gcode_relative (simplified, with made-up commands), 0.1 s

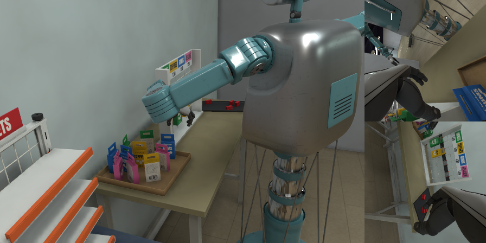R 358 -438 152, 44 -28 -85, 59 80 4, 24, tips 15 20 124, 15 74 126, 6 43 74. L 415 231 152, 46 -17 -87, 47 88 8, 72, tips 15 -3 124, 24 -90 125, 6 -90 125. Base. Camera -557 990 703, 71 -57 -40, -64 -77 -4

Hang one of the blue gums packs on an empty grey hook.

T2 G91 G1 X-0.8 Y14.8 Z4.8 A-1.0 B0.2 C-4.2 S71.5
